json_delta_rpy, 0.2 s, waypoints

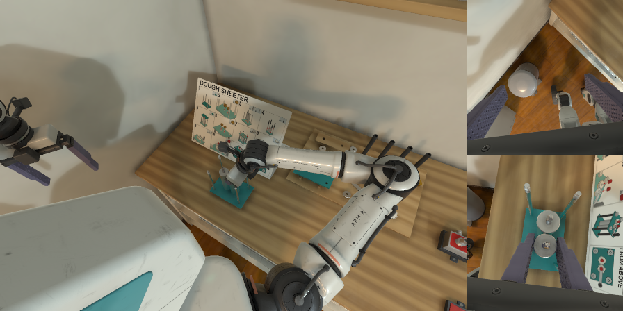R 445 -222 140, 32 26 -91, 64 -77 0, 35. L 509 222 348, 0 0 -100, 0 -100 0, 128. Base. Camera 44 -180 890, 54 -8 -84, -30 -95 -10

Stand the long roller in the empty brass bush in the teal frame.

{"right": {"position": {"x": -0.7, "y": -0.1, "z": 0.6}, "rotation": {"roll": 0.0, "pitch": 0.2, "yaw": 0.0}, "grip": 0.33}, "left": {"position": {"x": -0.5, "y": 1.0, "z": 0.0}}, "base": {"forward": -0.4, "left": 0.1, "turn_left": 0.0}}
